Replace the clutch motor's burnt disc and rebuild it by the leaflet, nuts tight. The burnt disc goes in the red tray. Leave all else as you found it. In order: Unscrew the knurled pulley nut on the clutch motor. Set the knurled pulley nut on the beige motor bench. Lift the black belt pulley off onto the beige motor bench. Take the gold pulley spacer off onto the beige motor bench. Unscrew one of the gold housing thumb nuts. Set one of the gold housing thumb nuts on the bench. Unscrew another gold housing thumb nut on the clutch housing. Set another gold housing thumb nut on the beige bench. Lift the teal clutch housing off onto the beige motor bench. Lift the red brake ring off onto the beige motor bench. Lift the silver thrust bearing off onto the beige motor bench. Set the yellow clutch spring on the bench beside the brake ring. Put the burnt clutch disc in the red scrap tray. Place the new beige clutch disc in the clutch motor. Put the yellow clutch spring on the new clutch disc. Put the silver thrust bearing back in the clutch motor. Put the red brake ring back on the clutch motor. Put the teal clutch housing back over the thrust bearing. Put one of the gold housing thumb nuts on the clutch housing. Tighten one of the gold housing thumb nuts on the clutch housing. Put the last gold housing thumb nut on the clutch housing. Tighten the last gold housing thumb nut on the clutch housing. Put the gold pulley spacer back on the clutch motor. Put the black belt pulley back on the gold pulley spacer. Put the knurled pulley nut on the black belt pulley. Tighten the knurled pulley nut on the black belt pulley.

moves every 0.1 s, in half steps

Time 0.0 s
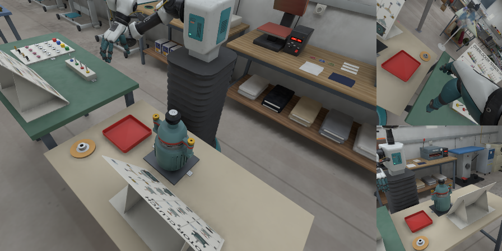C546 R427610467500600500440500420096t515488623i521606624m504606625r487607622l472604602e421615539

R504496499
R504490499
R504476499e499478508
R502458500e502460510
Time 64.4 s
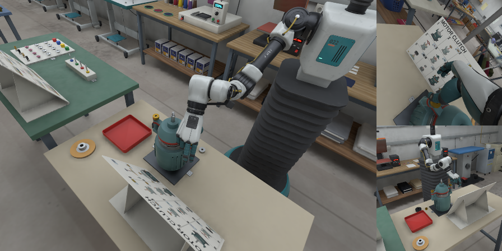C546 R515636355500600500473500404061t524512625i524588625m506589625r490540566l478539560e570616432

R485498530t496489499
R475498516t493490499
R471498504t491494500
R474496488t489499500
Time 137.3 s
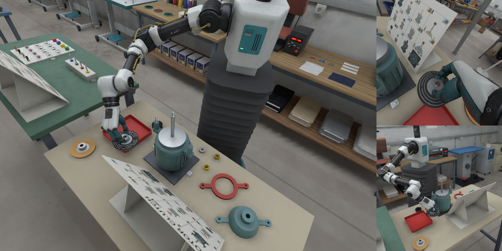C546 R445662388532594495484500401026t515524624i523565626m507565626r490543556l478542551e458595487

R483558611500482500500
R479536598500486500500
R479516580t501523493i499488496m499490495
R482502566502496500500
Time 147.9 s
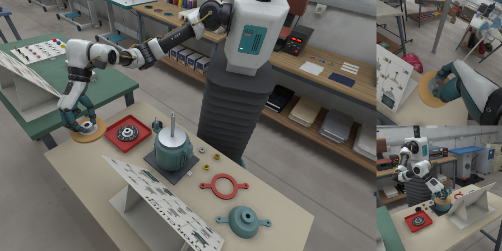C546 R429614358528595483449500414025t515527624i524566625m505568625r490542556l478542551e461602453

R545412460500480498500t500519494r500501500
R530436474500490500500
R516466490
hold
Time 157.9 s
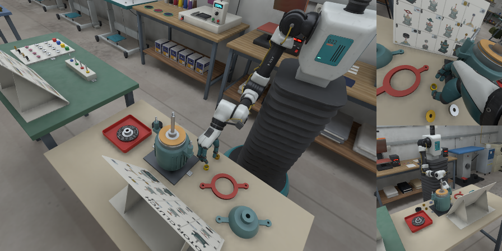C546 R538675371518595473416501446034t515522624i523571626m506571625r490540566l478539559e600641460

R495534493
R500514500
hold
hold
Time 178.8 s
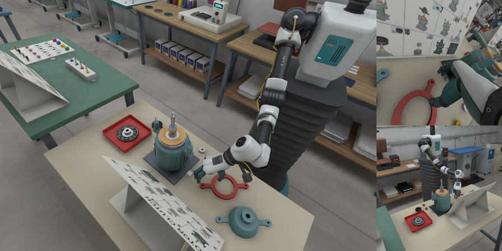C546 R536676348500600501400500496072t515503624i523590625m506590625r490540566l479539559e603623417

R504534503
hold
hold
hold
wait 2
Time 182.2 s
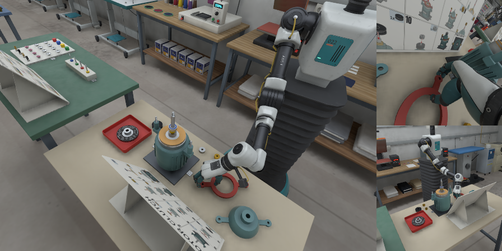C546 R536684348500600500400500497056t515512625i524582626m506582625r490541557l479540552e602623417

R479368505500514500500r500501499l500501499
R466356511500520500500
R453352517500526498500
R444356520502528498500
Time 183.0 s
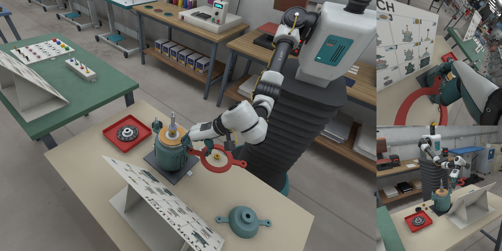C546 R519638354500600500403500524056t515512625i524582626m506582625r490542556l478541551e589610410

R423376551500528500500
R420382558500528500500
R416392570500528500500
R414406582500526498500
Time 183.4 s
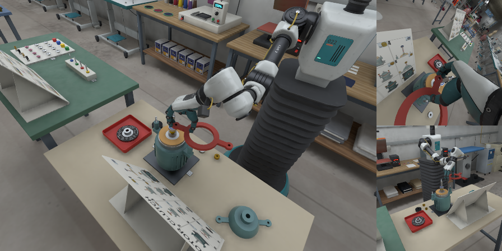C546 R502614365499600500410499543056t515512625i524582626m506582625r490542556l478541551e575597408

R415430592500526498500
R420460601500526500500
R432504599500524500500
R448550589500522500500
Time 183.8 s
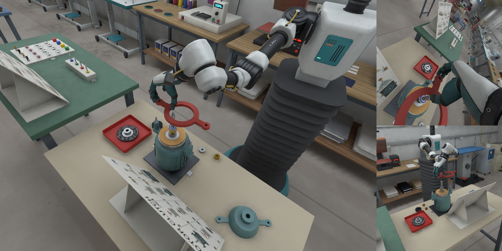C546 R488605380500600500417500556056t515512625i524582626m506582625r490542556l478541551e563591415

R467588568500518500500
R483612546500514500500
R494606523
R500582510
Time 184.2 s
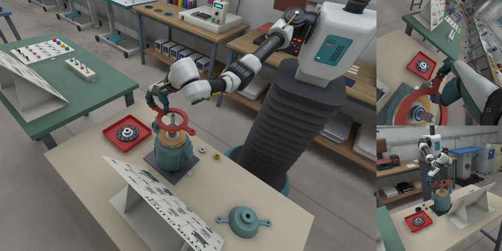C546 R481625392500600501424500565056t514512625i524582626m506582625r490542556l478541551e562600423

R504548503
R504520501
hold
hold
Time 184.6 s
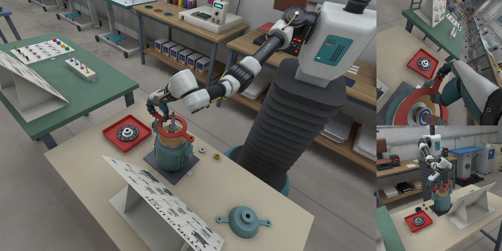C546 R481632393500600501424500565056t515512625i524582626m506582625r490542556l478541551e563603424

hold
hold
Rt504533492i498482497r499501499l500501499
R506494501
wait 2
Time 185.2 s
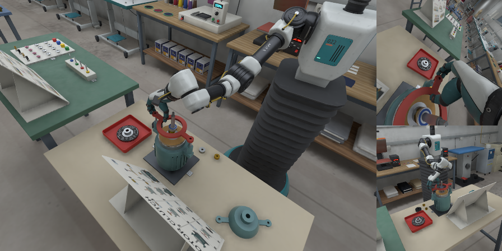C546 R481632392500600501424500565056t516512624i524582625m506582625r490543556l478542551e563603425

R504494503
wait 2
R504496501t501533493
R504500501
R506504499498498500500
R506508501
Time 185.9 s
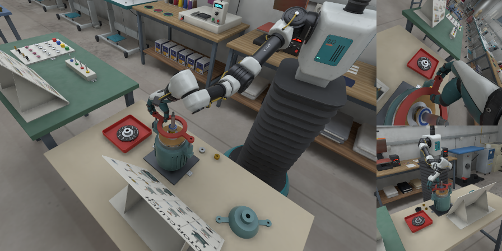C546 R482633392500600500424500565056t515512624i524582625m506582625r489543555l478542551e563604425

R504508501
R504508503
R504508501
R504506501
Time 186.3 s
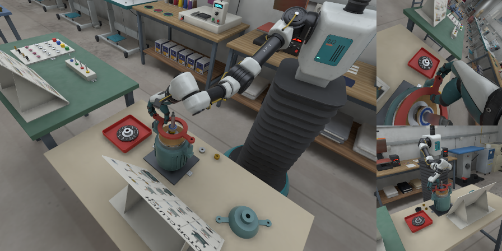C546 R482635392500600500423500564056t515512624i524582625m506582625r489543555l478542551e563605425

hold
hold
hold
R504496501502502500500
R502496500
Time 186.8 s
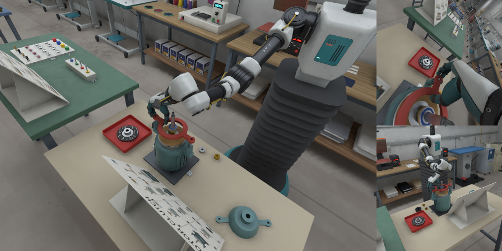C546 R482636392501600499424501564056t514512624i524582625m506582625r489543555l478542551e563604425

R502496500502502502500
hold
hold
R504496503500498502500
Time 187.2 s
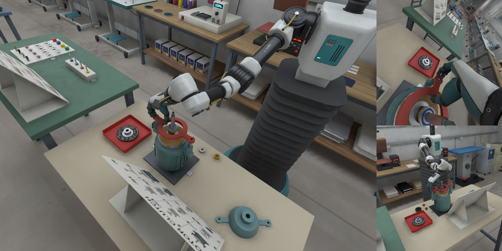C546 R482636392501600500424501565056t514512624i524582625m506582625r489543555l478542551e563604425

R504496503500496502500
R504496503502494500500
hold
hold
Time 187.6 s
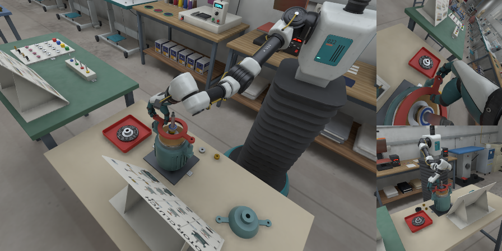C546 R482636392501600500422501563056t515512624i524582625m506582625r489543555l478542551e563605426

R504496501500502502500
R504496501500504502500
R502496500502506502500
R502496500502506502500
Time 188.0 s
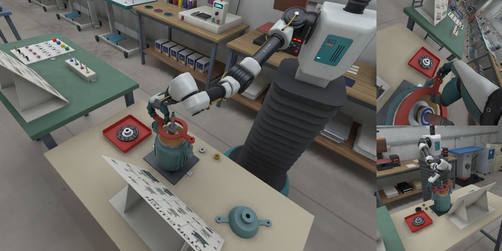C546 R482636392501600499423501564056t515512624i524582625m506582625r489543555l478542551e563604425

R502496500502506502500
R504496501500506502500
Rt505533493
hold
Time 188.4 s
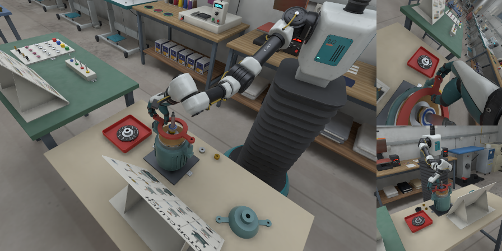C546 R482636392501600499426501567055t513512624i524582625m506583626r489543555l478542551e563603424

R502496500502500500500
R504496501502496500500
R504494503502494502500
R504494503
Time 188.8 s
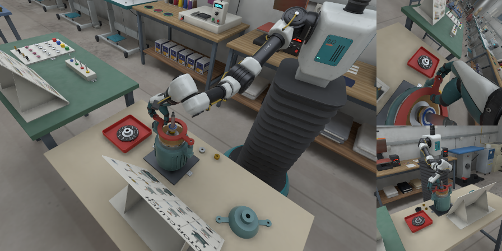C546 R482636392501600500425500566056t514512624i524582625m506582625r489543555l478542551e563604425

hold
hold
hold
R502506500
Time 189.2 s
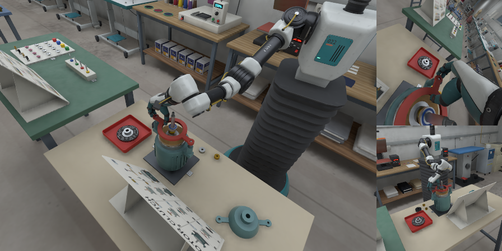C546 R482636392500600501424499565056t515512624i524582625m506582625r489543555l478542551e564604425

R502518502
R504526503
R504524503
R504514501
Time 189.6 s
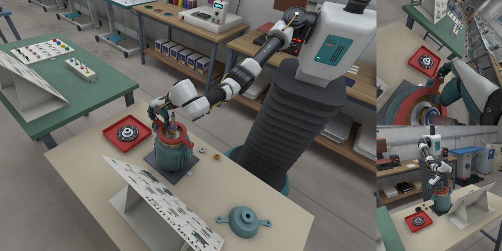C546 R482641392500600501424500565056t515511624i524582625m506582625r489543555l478542551e564606425

R502504500
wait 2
Rt503526496i498486499m500489498
Rt501509500i499495500m500496500
R504494503t500499500i500501500m500501500
R504492503t500497500i500503500m500503500
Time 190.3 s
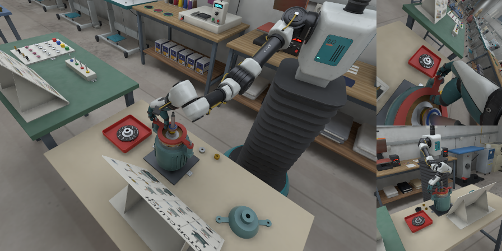C546 R482642392500600500424500565059t515509625i524583626m506583626r489543555l478542551e564606425

R504486501t500496500i500505500m500505500
R504474501t500495500i500506500m500506500r500499504l501498503
R502448500500498500500t500498500i500502500m500502500l501497504
R498422500500494500500t500505500i500496500m500495500r501498510l501497509
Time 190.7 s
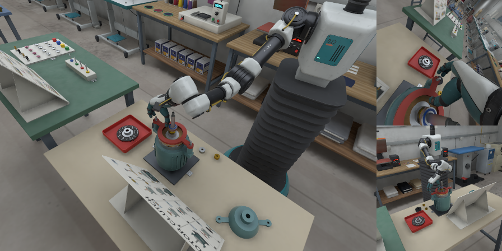C546 R482636392500600500424500565068t515505625i524588626m506588626r490542559l478540554e564605425

R487390494500482500500t500505500i500496500m500495500
R474372484500468500500t500505500i500496500m500495500
R465376466500456500500t500504500i500496500m500495500
R468400448500450500500t500504500i500496500
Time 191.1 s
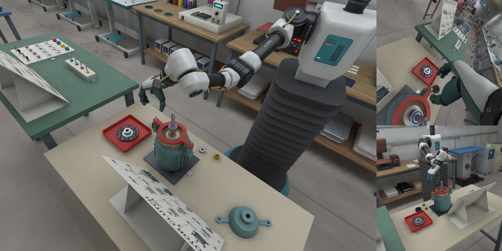C546 R477617389500600500414500551057t515511625i524583626m506582626r491540566l479539560e560596422

R489444425500450500500t500499500i500500499m500499500
R516484407500448500500t500508500i500496500m500496499r500500499l500500499
R551520395500444502500t500502500i500498500m500500499r499500500
R577540395500438502500t500509499i499495500m500495499r500500499
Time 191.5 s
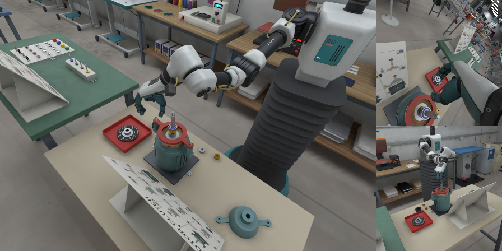C546 R480613371500600501401500514047t515516625i524579625m506578625r490540566l479539559e562590416

R595554399498436502500t500498500i500501500m500502500r500500501
R604560407498434500500i500501500
R609562414498434500500
R610562420500434500500
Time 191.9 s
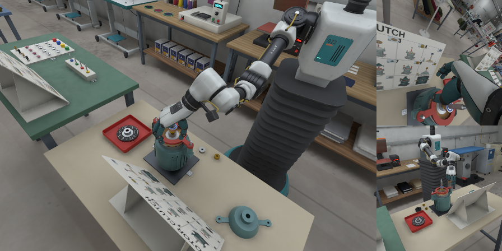C546 R499624353500600500404500472050t515515625i524579625m506580625r490540566l479539559e573603415

R611562424500434500500
R613562426500434500500
R617562427498436500500
R619562427498434500500
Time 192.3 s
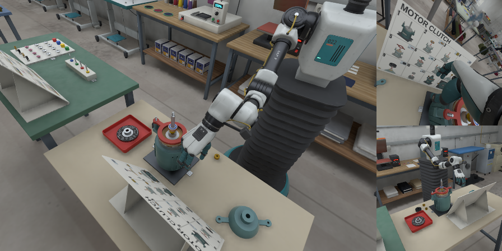C546 R517635341499600501421500439050t515515625i524579625m506580625r490540566l479539559e584612414

R620562432500434500500
R620564434500434500500
R619564436500434498500
R619564438498436498500
